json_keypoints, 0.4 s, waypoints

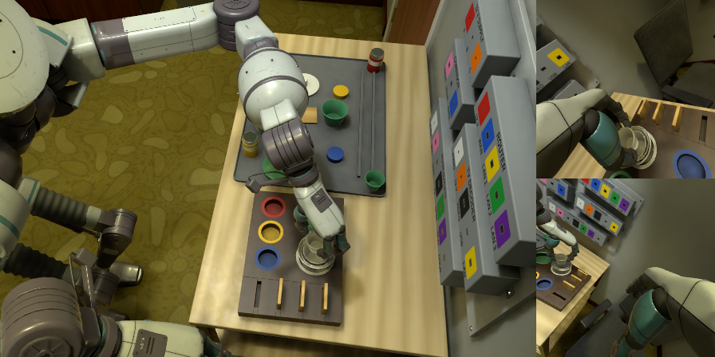R 576 -396 320, 0 0 -100, 100 0 0, 119, tips 21 -14 152, 30 130 154, 6 130 155. L 774 -76 126, -1 0 -100, -79 61 1, 42, tips 22 -24 153, 33 -85 154, 9 -89 154. Base. Camera 728 -524 1060, -7 54 -84, 99 12 -1
{"right": {"points": [576.0, -395.9, 440.3, 506.4, -396.0, 320.3, 645.4, -396.1, 320.2], "thumb": [21.3, -13.5, 151.9], "index": [30.0, 129.6, 153.6], "middle": [5.7, 130.2, 154.5]}, "left": {"points": [775.2, -76.2, 245.5, 749.6, -56.9, 125.8, 798.9, -94.9, 125.3], "thumb": [21.8, -24.1, 153.4], "index": [33.4, -84.5, 154.3], "middle": [8.8, -89.1, 154.5]}, "base": [0.0, 0.0, 0.000]}

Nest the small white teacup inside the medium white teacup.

{"right": {"points": [575.8, -395.2, 440.8, 506.3, -395.1, 320.8, 645.3, -395.1, 320.8]}, "left": {"points": [774.7, -82.3, 209.7, 755.6, -68.3, 89.7, 793.2, -97.3, 89.7], "thumb": [21.8, -33.9, 151.2], "index": [33.3, -81.5, 154.2], "middle": [8.8, -82.7, 152.8]}, "base": [0.1, 0.1, 0.000]}
